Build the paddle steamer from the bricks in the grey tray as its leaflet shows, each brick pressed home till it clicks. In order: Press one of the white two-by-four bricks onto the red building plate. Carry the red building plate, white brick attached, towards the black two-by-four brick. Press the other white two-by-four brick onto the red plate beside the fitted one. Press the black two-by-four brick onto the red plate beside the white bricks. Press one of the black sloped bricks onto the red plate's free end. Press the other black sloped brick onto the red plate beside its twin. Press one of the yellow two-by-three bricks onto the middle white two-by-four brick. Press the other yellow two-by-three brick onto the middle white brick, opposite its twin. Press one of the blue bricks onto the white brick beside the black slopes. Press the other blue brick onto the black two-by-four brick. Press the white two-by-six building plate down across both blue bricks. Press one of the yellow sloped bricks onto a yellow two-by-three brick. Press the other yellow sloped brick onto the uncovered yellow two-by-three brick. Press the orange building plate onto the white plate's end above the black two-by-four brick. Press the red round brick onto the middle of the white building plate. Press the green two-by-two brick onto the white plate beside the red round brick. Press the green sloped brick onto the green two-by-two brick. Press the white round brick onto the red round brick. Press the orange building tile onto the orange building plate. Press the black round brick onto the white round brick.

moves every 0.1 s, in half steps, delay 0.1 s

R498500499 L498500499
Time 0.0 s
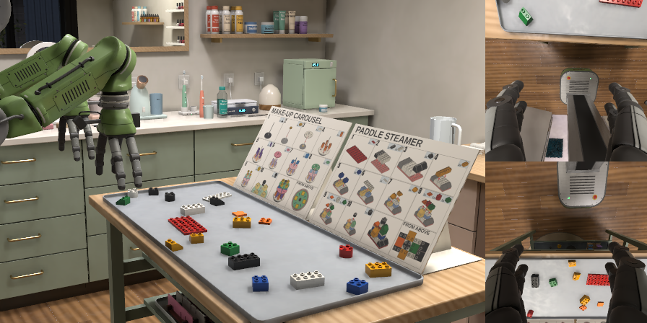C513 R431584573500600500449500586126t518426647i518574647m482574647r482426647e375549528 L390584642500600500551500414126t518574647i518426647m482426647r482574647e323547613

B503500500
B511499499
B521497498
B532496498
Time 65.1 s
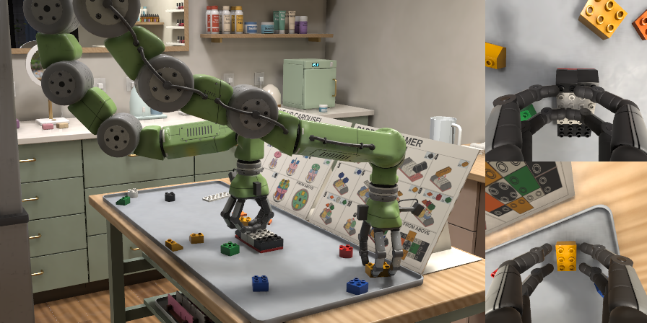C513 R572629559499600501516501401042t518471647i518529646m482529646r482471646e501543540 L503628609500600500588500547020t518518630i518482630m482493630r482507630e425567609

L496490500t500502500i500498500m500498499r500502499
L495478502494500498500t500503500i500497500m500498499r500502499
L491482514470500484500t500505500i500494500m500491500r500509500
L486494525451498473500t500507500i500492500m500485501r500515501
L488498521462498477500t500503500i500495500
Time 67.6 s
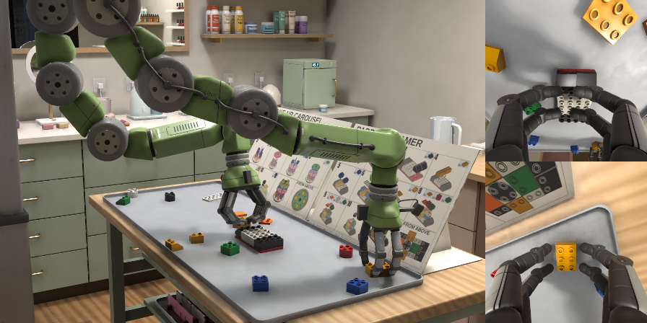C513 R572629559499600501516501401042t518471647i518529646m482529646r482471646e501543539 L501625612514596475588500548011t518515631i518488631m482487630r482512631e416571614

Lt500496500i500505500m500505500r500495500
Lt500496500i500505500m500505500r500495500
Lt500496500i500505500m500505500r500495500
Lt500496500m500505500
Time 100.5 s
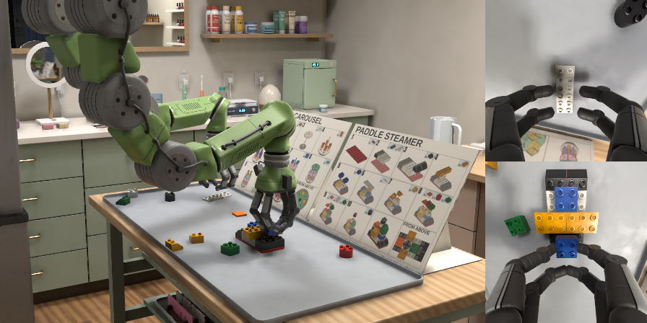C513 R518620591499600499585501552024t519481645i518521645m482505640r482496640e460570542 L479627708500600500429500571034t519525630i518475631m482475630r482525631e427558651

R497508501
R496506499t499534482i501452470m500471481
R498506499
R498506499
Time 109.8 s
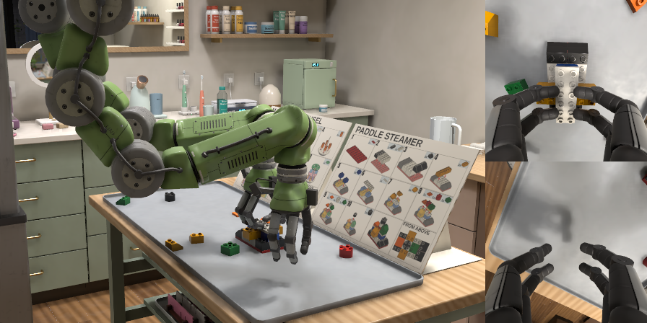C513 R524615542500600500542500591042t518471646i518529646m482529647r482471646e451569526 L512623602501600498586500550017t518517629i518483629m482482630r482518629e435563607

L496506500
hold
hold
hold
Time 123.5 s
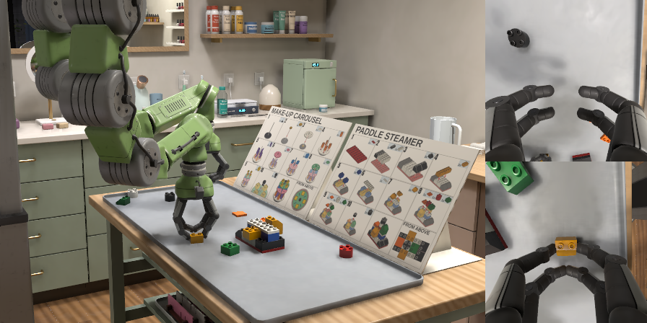C513 R469629613500600500404500473024t518481645i518521646m482505640r482495640e444568540 L471616684500600499597500522033t518524631i518476631m482476631r482525630e415565633

Rt500535481
R499492497
R501486496500498500500
R508480495500486500500
R517474489500472500500
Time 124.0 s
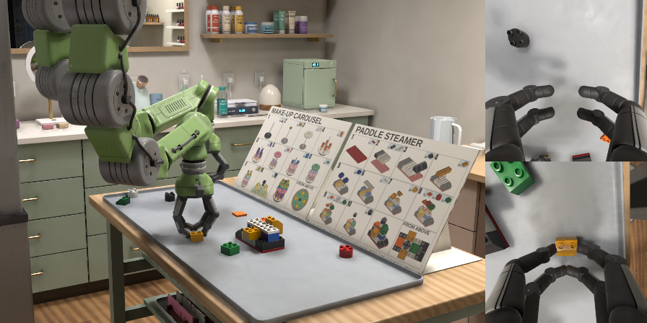C513 R469627613500600500404500472024t518481645i518521646m482505640r482496640e444568540 L471616684500600499597500522033t518524631i518476631m482476631r482525630e415565633

R530462484500450500500t500534482i500452470m500471480r500528480
R540452474500430500500
R550450470498414499500
R555454468498406499500
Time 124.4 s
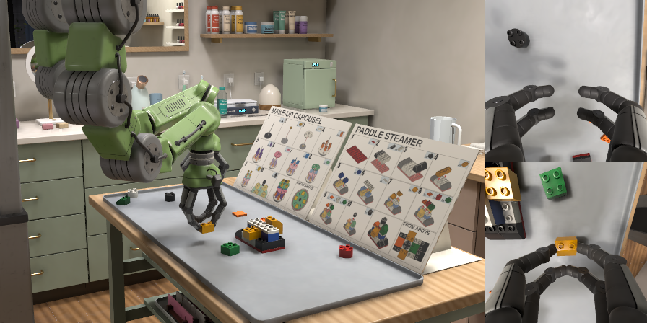C513 R477619609500600501424500436024t518481645i518521646m482505640r482496640e445564539 L471616684500600499597500522033t518524631i518476631m482476631r482525630e415565633

R557462468500402500500t500533482i500453471m500472481r500528481
R557468468500400500500
R557478468501400498500
R557492468501402498500e513474499 Le502502501
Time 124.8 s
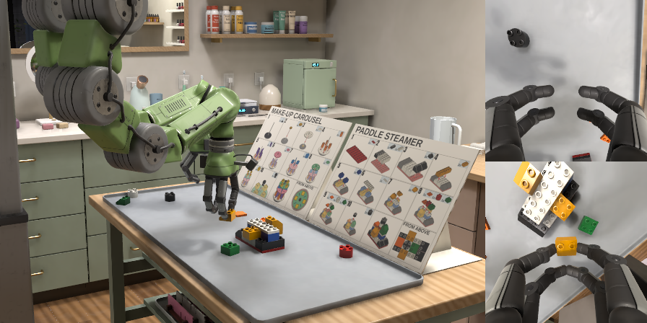C513 R489611603499600501485500401024t518481645i518521646m482505640r482496640e448559538 L471616684500600499597500522033t518524631i518476631m482476631r482525630e415565633

R549506472499412497500
R539516476499428497500
R528516483500450500500
R517510489500468500500
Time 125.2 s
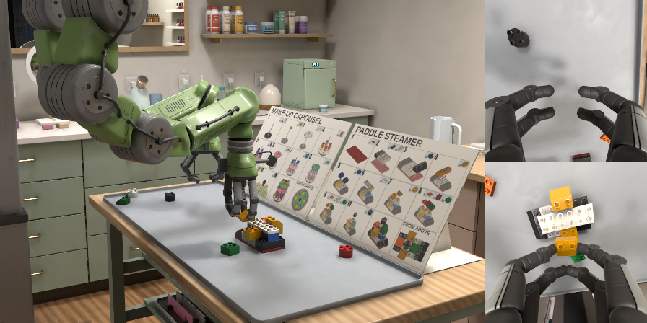C513 R499613597500600500542500409024t518481645i518521646m482505640r482496640e450556538 L471616684500600499597500522033t518524631i518476631m482476631r482525630e415565633

R508504495501484498500
hold
R499498497
L499498497
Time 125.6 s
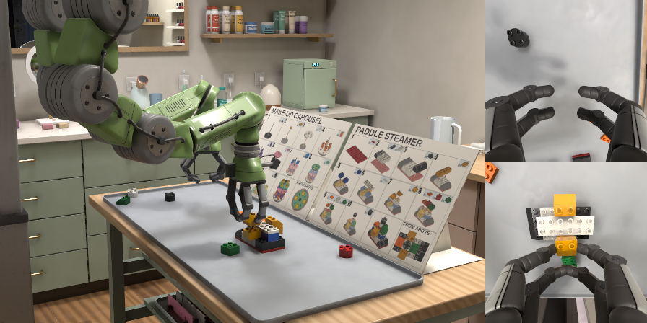C513 R501614597500600500551500414024t518481645i518521646m482505640r482496640e451556538 L471616684500600499597500522033t518524631i518476631m482476631r482525630e415565633

hold
R496502499500502500500
R496504500500504500500
R496508500
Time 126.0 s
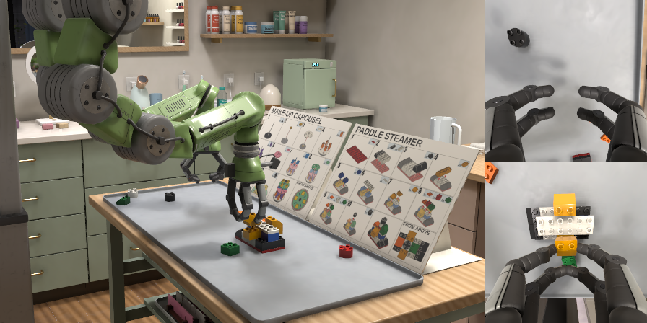C513 R501614597500600500551500414024t518481645i518521646m482505640r482496640e451556538 L471616684500600499597500522033t518524631i518476631m482476631r482525630e415565633

R498510499
R499508497
R499504497
R501504498
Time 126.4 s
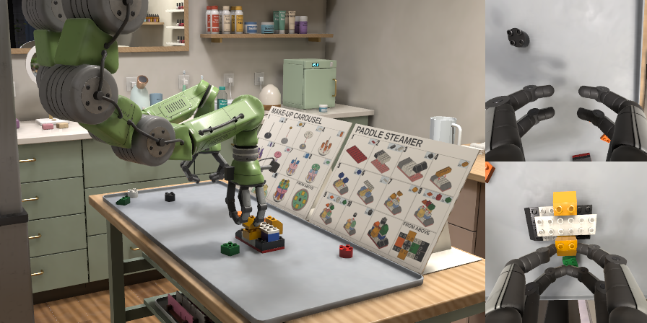C513 R500616597500600500550500413024t518481645i518521646m482505640r482496640e450557538 L471616684500600499597500522033t518524631i518476631m482476631r482525630e415565633

R501506498
R501504498
hold
hold
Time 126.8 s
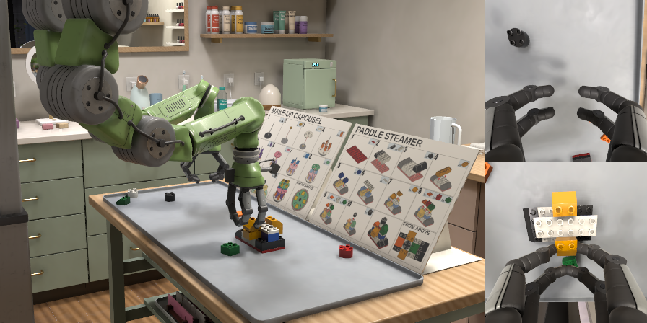C513 R501617597500600500550500413024t518481645i518521646m482505640r482496640e451557538 L471616684500600499597500522033t518524631i518476631m482476631r482525630e415565633

R498502499
R498506499
R499510497
R499516497t501533483i499453470r500527481
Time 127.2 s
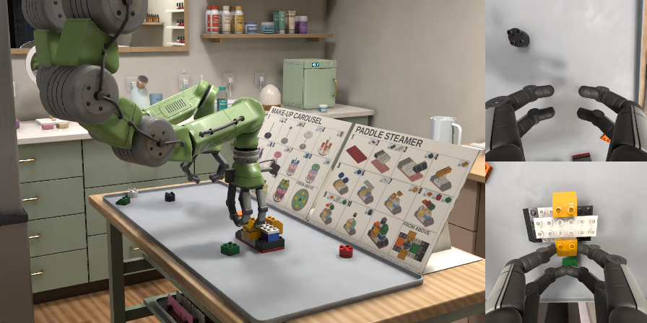C513 R501618597500600500550500413024t518481645i518521646m482505640r482496640e451557538 L471616684500600500597500522033t518524631i518476631m482476631r482525630e415565633

R499518497
R499516497
R499516497
hold
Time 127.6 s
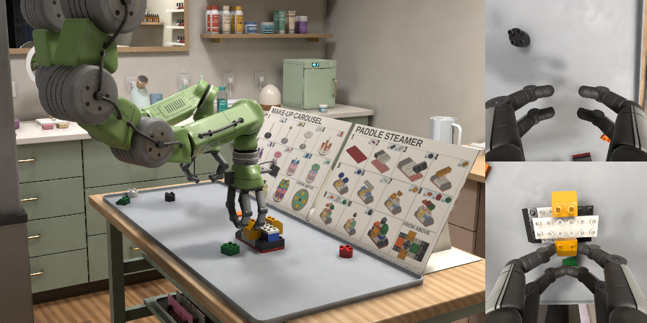C513 R501619597501600501550500413024t518481645i518521645m482505640r482496640e451558538 L471615684500600500597500522033t518524631i518476631m482476631r482525630e415565633

R499510497
R499504497
hold
hold
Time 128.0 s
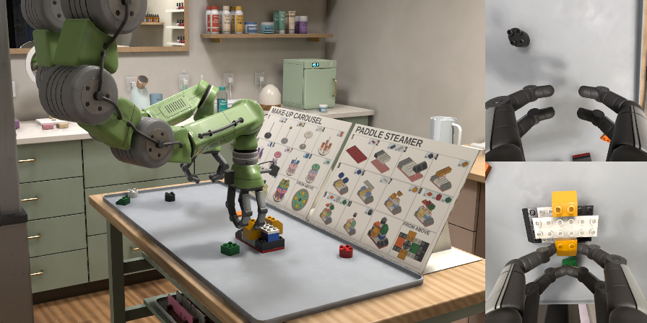C513 R501618597500600501550500413024t518481645i518521645m482505640r482496640e450558538 L471616684500600499597500522033t518524631i518476631m482476631r482525630e415565633

R499504497
hold
Rt500526488i500463481m500478487r500522487e503512503 L501500496r500499500e502514501
Rt500509497i500486496m500492496r500508496 L511500487500504500500e505514498
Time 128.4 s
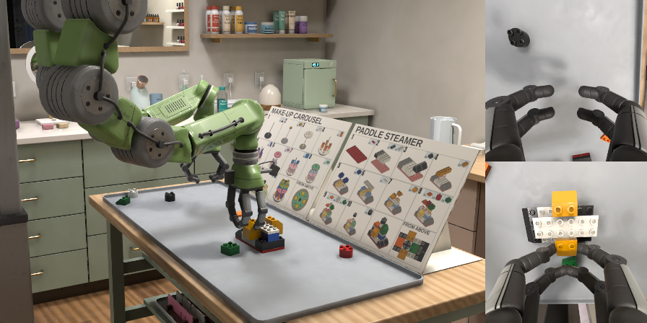C513 R501618597500600501550500413024t518481645i518521646m482505640r482495640e451558538 L471616684500600500597500522033t518524631i518476631m482476631r482525630e415566633

R499502497t500499500i500500501m500500501r500500501 L522500476500508500500e510506495
Rt500499500i500501500m500501500r500499500 L541500460500512500500e517496489
R499500497t500499500i500501500m500501500r500499500 L556506444500518500500
R499494497t500498500i500501499m500501499r500499499 L569510432500522500500
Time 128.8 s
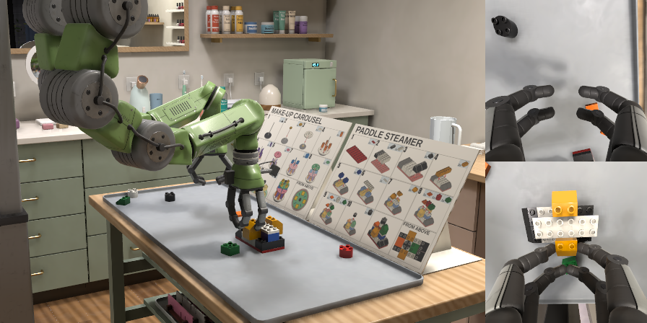C513 R501619597500600500550500413030t518478646i518524646m482507641r482493642e451559538 L479617676500600500599500513033t518524631i518476631m482476631r482524630e419567631

R499484497t500494500i500505500m500508501r500492501 L574512423501524498500
R498474499t500491500i500507500m500516503r500483503 L576516420501524498500
R501468498t500494500i500505500m500517504r500482504 L577518420501526498500
R511470489500504500500t500498500i500502500m500513503r500486503 L579522423498526499500
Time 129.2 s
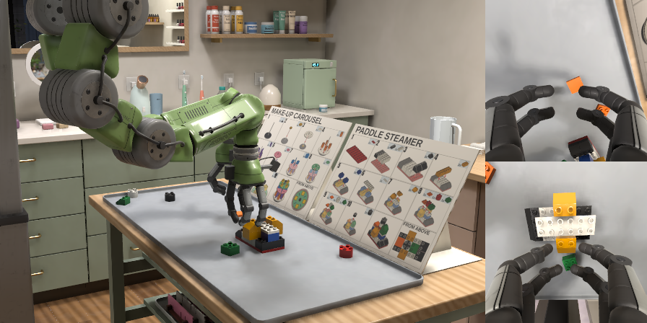C513 R501614597500600500550500413043t518470646i518529646m482520644r482479644e451558538 L496620660500600500600500495033t518524631i518476631m482476631r482524630e427566627

R524474477500506500500m500508502r500492502 L576526424498526499500
R541476460500512500500 L566526433501522498500
R559474447500516500500t500501501m500503501r500498501 L553522445501518498500
R569482436499518502500 L537514460499512497500
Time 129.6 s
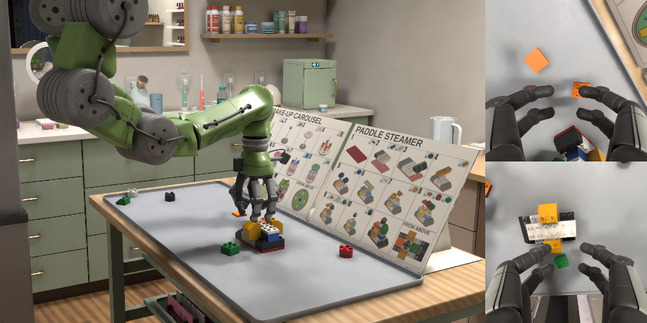C513 R508609591500600501544501410043t518470646i518530646m482528646r482472646e452556537 L509625647499600500598501480033t518524631i518476631m482476631r482524630e435563624

R578492429500520500500 L523508474499508497500
R580504426498522499500 L509504488
R582508426498522499500
R581510428499522497500
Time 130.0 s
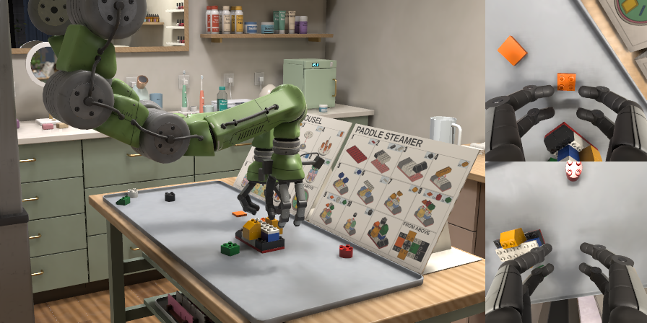C513 R527609574499600501528501404042t518471647i518530646m482529646r482471647e460554536 L513627643500600500597500475033t518524631i518476631m482476631r482524630e439561623

R581514428499522497500
R581518428499522497500
R581520428499522497500
R569520436499518497500
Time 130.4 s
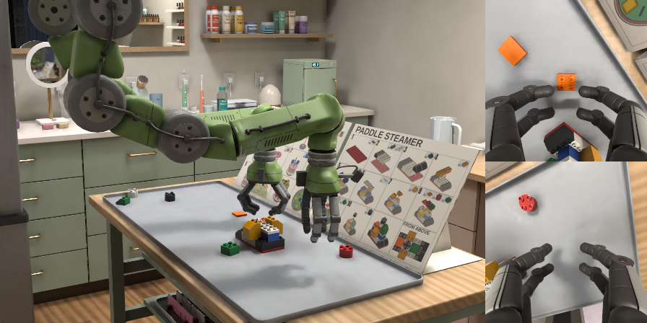C513 R545613559499600501512501401042t518471647i518530646m482529646r482471647e471554534 L513627643500600500597500475033t518524631i518476631m482476631r482524630e439561623

R555516450501514498500
R539512466499510497500
R523506479498508499500 L497498501
R509500488
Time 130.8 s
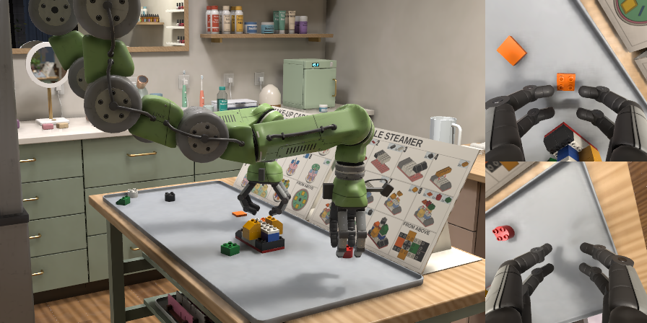C513 R554616550499600500504500400042t518471647i518530646m482529646r482471647e479553533 L514627643500600500597500475033t518524631i518476631m482476631r482524630e439561623

hold
R497498501
hold
hold
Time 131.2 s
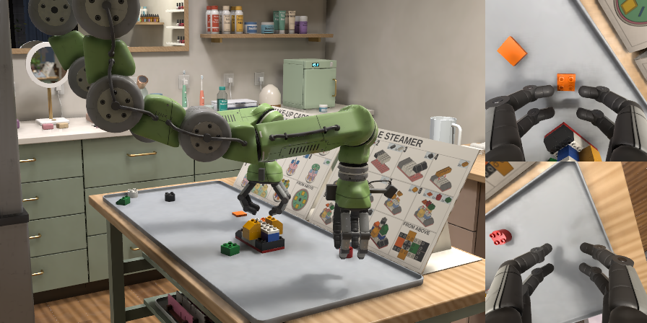C513 R555616550499600500503500400042t518471647i518530646m482529646r482471647e479553533 L514627643500600500597500475033t518524631i518476631m482476631r482524630e439561623

hold
R497498503 L497500501
L497500503
R495498502
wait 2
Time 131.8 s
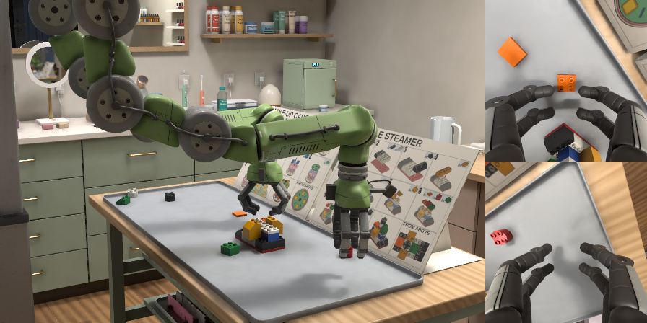C513 R554616550499600500503500400042t518471647i518530646m482529646r482471647e479553533 L514627643500600500597500475033t518524631i518476631m482476631r482524630e439561623

R498498499
L496502499
L497508497
L498516495
L497520497
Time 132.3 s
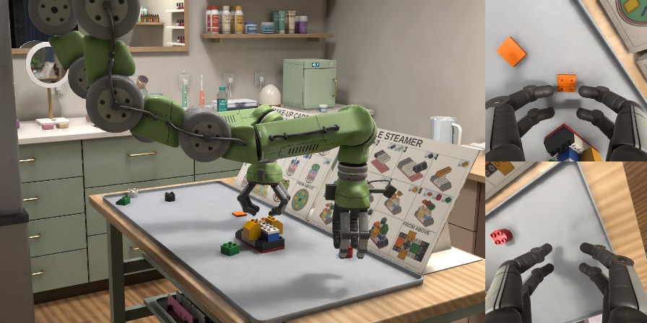C513 R554616550499600500503500400042t518471647i518530646m482529646r482471647e479553533 L513629643500600500597500475033t518524631i518476631m482476631r482524630e439561623

L496518499
L496512500
L497506501
hold
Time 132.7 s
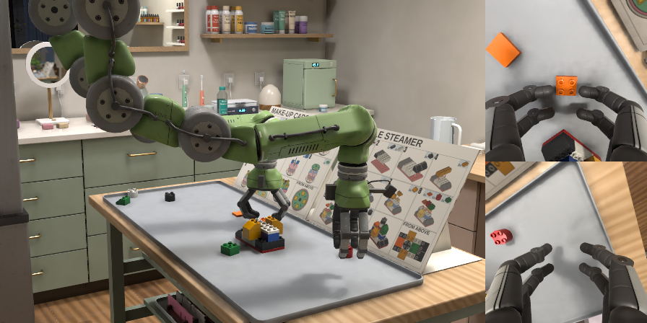C513 R554616550499600500503500400042t518471647i518530646m482529646r482471647e479553533 L513632642500600500597500475033t518524631i518476631m482476631r482524630e439561623

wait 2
Rt500497500i500502501m500503501r500497501
Rt500487503i500513503m500513503r500487503
Rt500474503i500528503m500529503r500471503
Rt500462500i500537500m500538500r500462500
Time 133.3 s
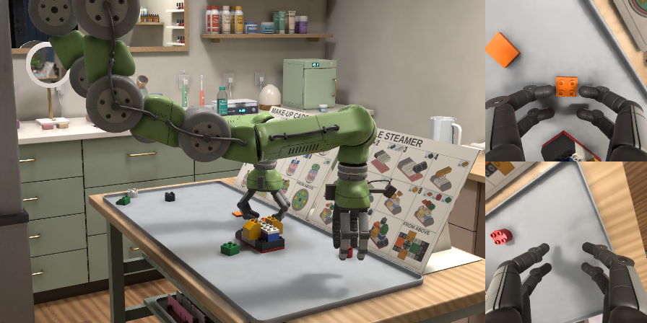C513 R554616550499600500503500400069t518457650i518542649m482542650r482458650e479553533 L513632642500600500597500475033t518524631i518476631m482476631r482524630e439561623

Ri500532497m500532497r500468497
Rt500481496
hold
hold
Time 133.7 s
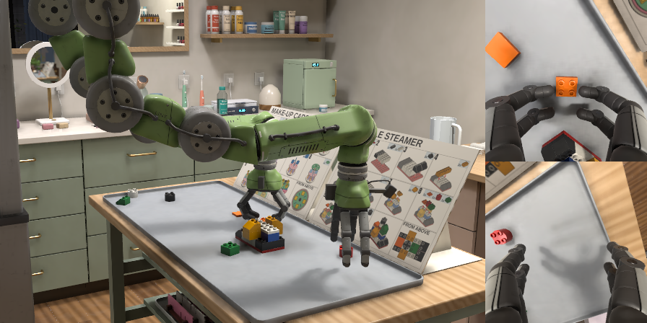C513 R554616550499600500503500400126t518427647i518573647m482573647r482427647e479553533 L513632642500600500597500475033t518524631i518476631m482476631r482524630e439561623

Rt500499500
Rt500511500i500494500m500495500r500505500 L498500499t500495500i500505500m500505500r500495500
Rt500513500i500489500m500489500r500511500 L498504499
Rt500511500i500488500m500489500r500511500 L498504499i500505500m500505500
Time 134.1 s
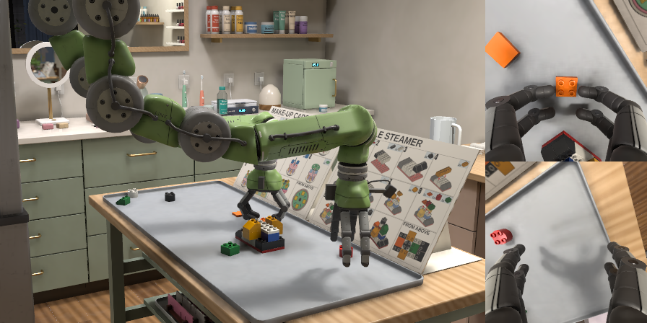C513 R554616550499600500503500400116t518435647i518568647m482568647r482432648e479553533 L513633642500600500597500475026t518521631i518479631m482479631r482520630e439561623

Rt500507499i500489499m500490499r500510499 Lt500497500i500505500m500505500r500495500
Rt500506500i500489500m500490500r500510500 Li500505500m500505500
Rt500505500i500488500m500489500r500510500 Lt500497500i500505500m500505500r500495500
Rt500505500i500488500m500488500r500511500 Lt500497500i500505500m500505500r500495500
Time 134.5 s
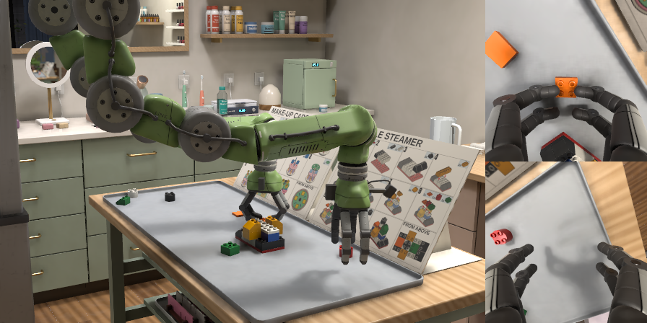C513 R554616550499600500503500400094t518444647i518553647m482555647r482445647e479553533 L513633642500600500597500475017t518518631i518484631m482484631r482516630e439561623

Rt500506500i500488496m500489499r500510499 Lt500501500i500501500m500505500r500495500
Rt500507500i500488491m500489494r500510495 L496500500500502500500i500500499m500505500r500495500
Rt500508500i500487485m500488488r500511490 Li500500499m500505500r500495500
Rt500509498i500488488m500487486r500513485 Lm500505500r500495501
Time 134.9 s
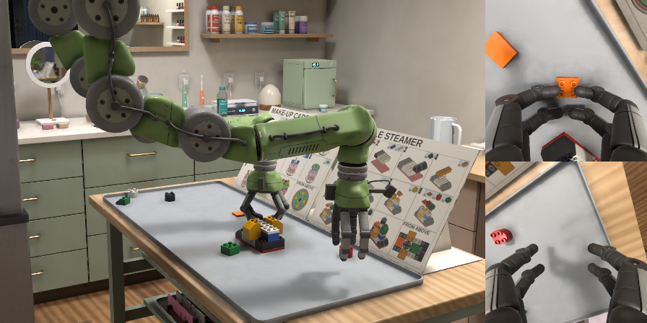C513 R554616550499600500503500400068t518452647i518536638m482539641r482460642e479553533 L513633642500600500597500475018t518518631i518485630m482490631r482510630e439561623

Rt500509494i500489493m500489490r500512489 Lm500505500r500495500
Rt500509491i500495498m500490495r500511494 Lt500497500i500501500m500501500r500499500
Rt500510487i500496499m500498498r500503498 Lt500493498i500506498m500505497r500495497
Rt500511490i500497500m500496499r500503499 Lt500496499i500502500m500503499r500497499
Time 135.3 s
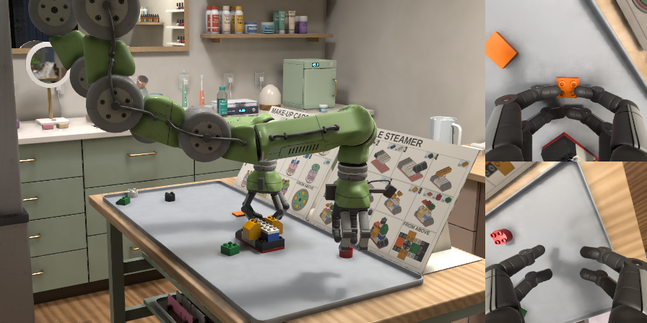C513 R554616550499600500503500400046t518465637i518527631m482527631r482473631e479553533 L513633642500600500597500475017t518517631i518484631m482493631r482507631e439561623

Rt500509494i500497500r500503500 L498498499t500496498i500505498m500505498r500495498
Rt500507498m500497500r500503500 Lt500493496i500510495m500509495r500491495
Rt500496502i500496499m500497499r500504499 Lt500490494i500514492m500513491r500487491
Rt500503500i500499500m500499500r500501500 Lm500512492r500488492
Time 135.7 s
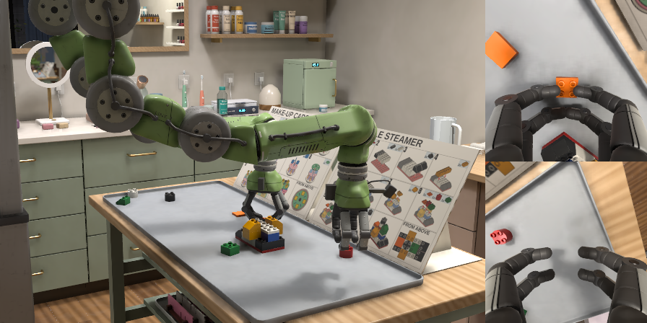C513 R554616550499600500503500400034t518473632i518524631m482524630r482476631e479553533 L513633642500600500597500475016t518517631i518484631m482494630r482506630e439561623

Rt500503499 Lt500489494i500515492m500513492r500487492
Ri500501500
Ri500501500
L497494501
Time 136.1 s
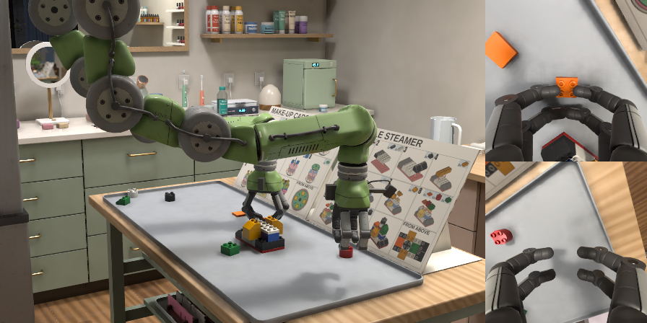C513 R554616550499600500503500400031t518476631i518523631m482524630r482476631e479553533 L513633642500600500597500475016t518516631i518484631m482494630r482506630e439561623

L497488501
L497482501
L498482499
L497480490500496500500
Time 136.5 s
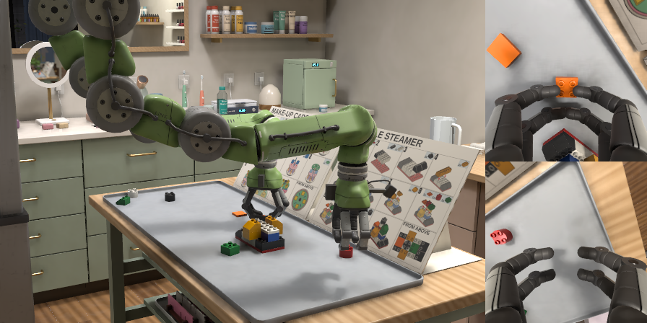C513 R554616550499600500503500400031t518476631i518524631m482524630r482476631e479553533 L513630642500600500597500475016t518516632i518484631m482494630r482506630e439561623

L499472476500488500500
L501454453500478500500
L504430429500468500500
L506420406500458500500
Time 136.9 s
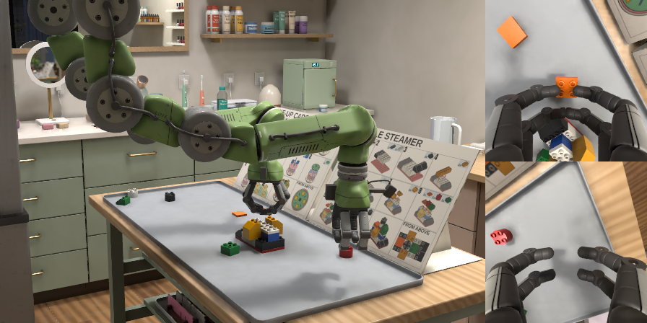C513 R554616550499600500503500400031t518476631i518524631m482524630r482476631e479553533 L514621633500600500599500490016t518516632i518484631m482494630r482506630e438562619

L507422391500452500500
L508444383499448502500
L509480381499446502500
L507506391497450501500
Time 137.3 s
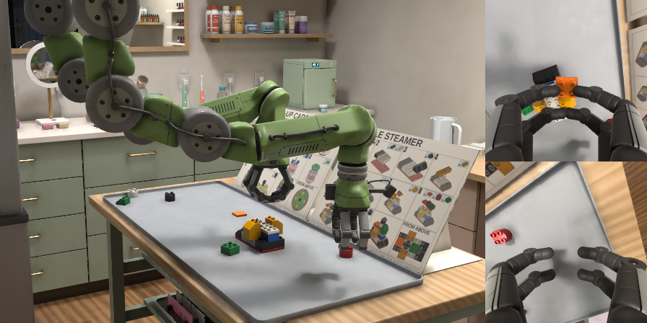C513 R554616550499600500503500400031t518476631i518524631m482524631r482476631e479553533 L516610609500600501596500527016t518516632i518484631m482494630r482506630e440560609

L504518410497460501500
L502520432498470499500
L500516455498478499500
L499510474498486499500
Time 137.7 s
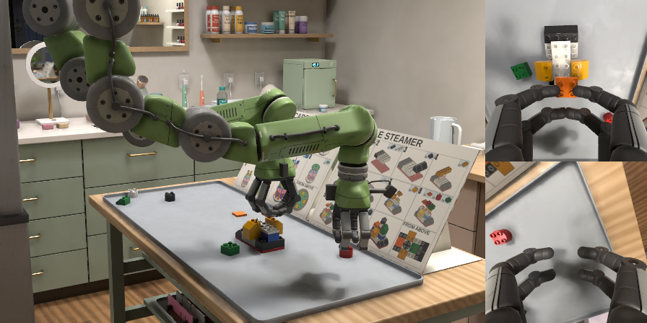C513 R554616550499600500503500400031t518476631i518524631m482524631r482476631e479553533 L517614593500600500587500549016t518516632i518484631m482494630r482506630e441560603

hold
hold
hold
hold
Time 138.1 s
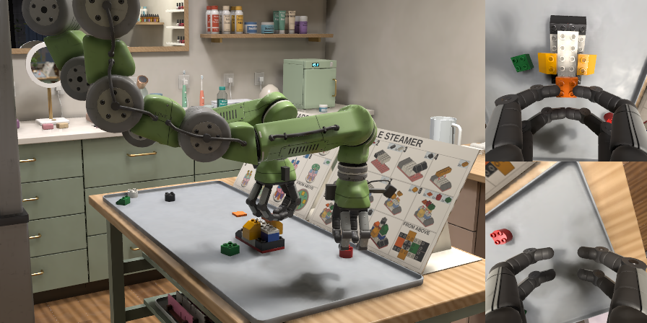C513 R554616550499600500503500400031t518476631i518524631m482524630r482476631e479553533 L518614592500600500586500551016t518516632i518484631m482494630r482506630e441560603

L496500500
L496504500500502500500
L496512500
L497516501
L497516501
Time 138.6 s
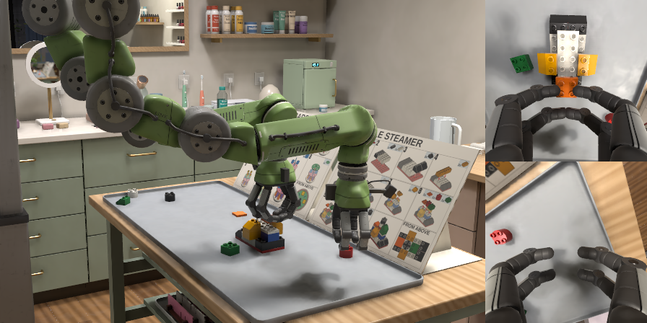C513 R554616550499600500503500400031t518476631i518524631m482524630r482476631e479553533 L517616592500600500586500550016t518516632i518484631m482494630r482506630e441560603

L497514501
L497510501
L497504501
L498502499
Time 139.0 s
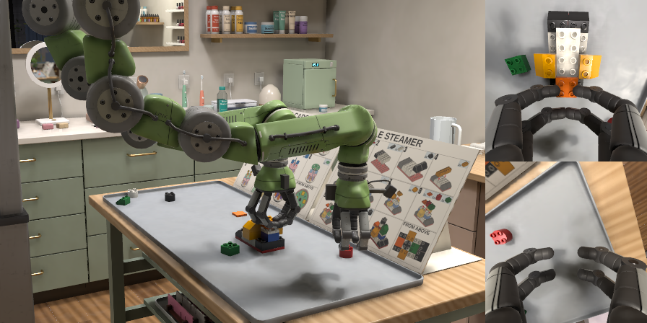C513 R554616550499600500503500400031t518476631i518524631m482524631r482476631e479553533 L518619592500600500586500550016t518516632i518484631m482494630r482506630e441561603

hold
L497500501
hold
hold
L497502501
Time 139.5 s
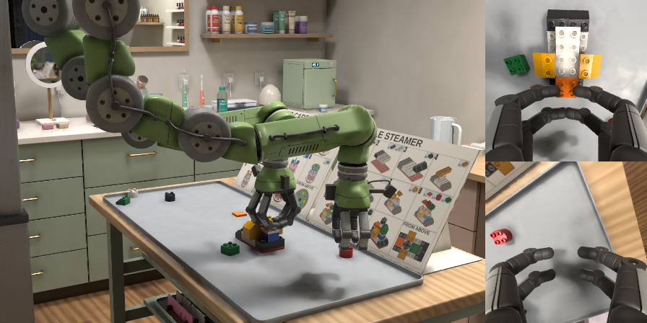C513 R554616550499600500503500400031t518476631i518524631m482524630r482476631e479553533 L518620592500600500586500550016t518516631i518484631m482494630r482506630e441561603

L497508501
L497514501
L496520500
L496522500
L496520500t500491495
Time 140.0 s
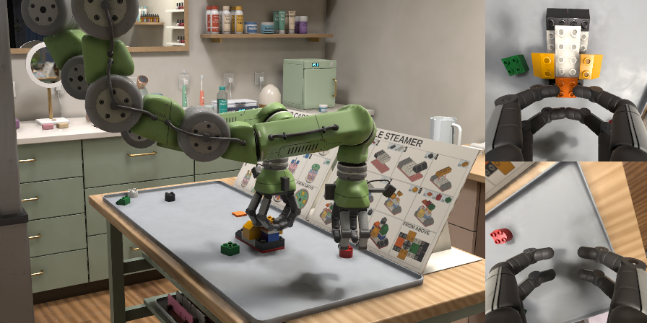C513 R554616550500600500503500400031t518476631i518524631m482524630r482476631e479553533 L518621592500600500586500550017t518516631i518483630m482494630r482506630e441560603

L496520500
hold
L496512500
L496506500
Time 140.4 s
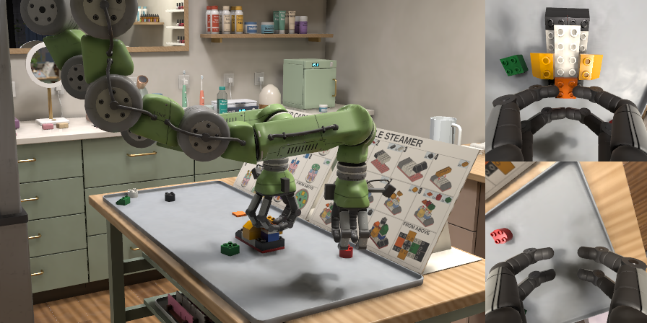C513 R554616550500600500503500400031t518476631i518524631m482524631r482476631e479553533 L518621592500600500586500550017t519516630i518483630m482494630r482506630e442560603

L496506500
hold
hold
L496504500t500493497i500512495m500510494r500490494
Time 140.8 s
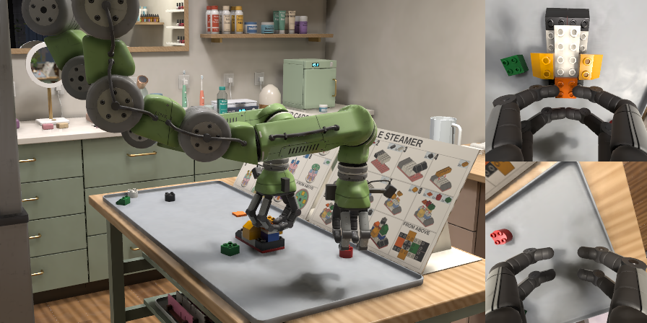C513 R554616550499600500503500400031t518476631i518524631m482524630r482476631e479553533 L518621592500600500586500550017t519516630i518483630m482494630r482506630e441561603

Lt500497499i500504499m500504498r500496498
L496504500t500500499i500499500m500499500r500501500
R499498504501502498500 L496500500t500501500i500498500
R499500515501512498500 L496490500t500502500i500497500m500498500r500502500
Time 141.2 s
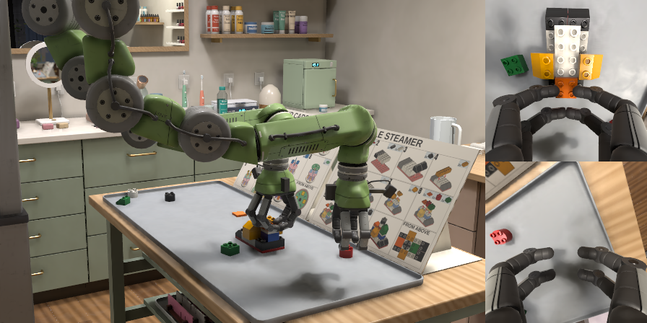C513 R555616550500600500503500400031t518476631i518524631m482524631r482476631e479553533 L518621592500600500586500550017t519516630i518483630m482493631r482507631e441561603

R500502528500526500500 L493478502t500503500i500497500m500498499r500502499
R501502548500544500500 L485470511501498498500t500506500i500494500m500493500r500507500
R503506565500562500500 L471472525500494500500t500509501i500490500m500484500r500516500
R505510581500576500500 L451474545500492500500t500505500i500493500
